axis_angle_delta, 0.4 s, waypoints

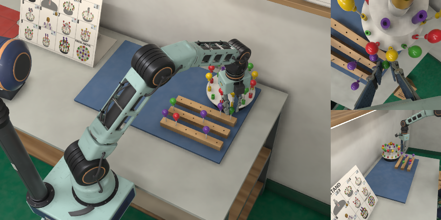R 539 -241 107, 0 1 -100, 76 -65 -1, 24. Base. Camera -441 -613 1421, 51 35 -78, 50 -87 -6

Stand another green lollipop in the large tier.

position: 0.0 0.0 4.2; rotation: -0.26 -0.87 -0.41 0.1; gripper: 2.0
